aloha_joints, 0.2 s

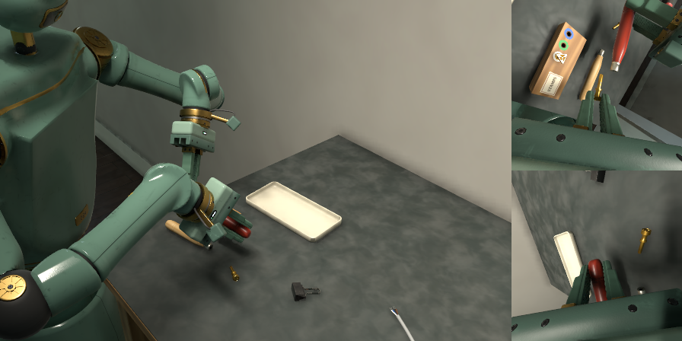R joints 82 45 -73 119 -143 71 93, 556 -85 74, 47 47 -75, -44 -61 -66, 21. L joints 66 31 -50 126 -134 101 37, 422 13 103, 2 -62 -78, -21 -77 60, 11. Torso joints 205. Camera 774 -886 740, -19 82 -54, 98 21 -2
[1.152, 0.538, -0.874, 2.207, -2.343, 1.757, 0.650, 0.10, 1.423, 0.783, -1.270, 2.071, -2.490, 1.247, 1.616, 0.19, 0.205]

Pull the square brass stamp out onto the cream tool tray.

[1.257, 0.580, -0.939, 2.123, -2.357, 1.805, 0.548, 0.00, 1.525, 0.714, -1.336, 1.992, -2.510, 1.420, 1.590, 0.10, 0.205]
